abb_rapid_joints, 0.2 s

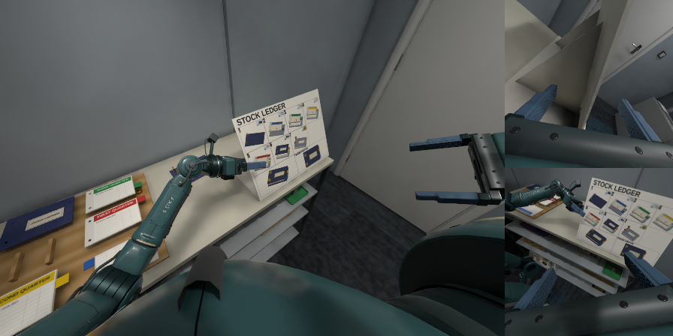R joints -35 45 74 122 -62 93 -63, 277 -411 272, 57 64 -52, 82 -50 28, 110. L joints 32 4 -33 85 -109 55 -18, 521 -109 129, 24 -92 -30, -79 -37 49, 100. Torso joints 389. Base. Camera 109 -17 520, 70 -15 -70, -21 -98 0
T_ROB_R: MoveAbsJ [-34.9,45.0,73.8,121.5,-61.6,92.5,-62.9], vmax, fine, tool0;
T_ROB_R: g_MoveTo 110.0;
T_ROB_L: MoveAbsJ [32.0,4.1,-33.0,84.6,-108.9,54.6,-18.5], vmax, fine, tool0;
T_ROB_L: g_MoveTo 100.0;
Set_torso [389.5];
Set_base [0.0,0.0,0.0];

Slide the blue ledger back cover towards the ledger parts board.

T_ROB_R: MoveAbsJ [-34.9,45.0,73.8,121.6,-61.6,92.5,-62.9], vmax, fine, tool0;
T_ROB_L: MoveAbsJ [31.7,5.1,-32.7,85.9,-108.5,55.1,-18.1], vmax, fine, tool0;
